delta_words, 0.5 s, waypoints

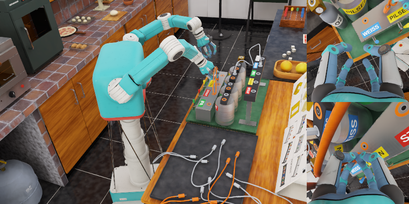R 257 993 1536, 58 81 6, -71 47 52, 1, tips 0 -8 120, 2 0 117, 0 7 118, -18 0 124. L 250 936 1709, 41 88 -21, -21 -13 -97, 36, tips 0 25 123, 25 0 123, 0 -24 123, -25 0 123. Base. Camera 1138, -7 59 80, 99 11 0

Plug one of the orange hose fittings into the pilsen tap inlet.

R right 6 down 14 near 12 tipnear 2 tipleft 2 close 1t500520484i478500480m500474479r540500467 L right 0 close 1t500500500i500500501m500501500r500500500 B500500500
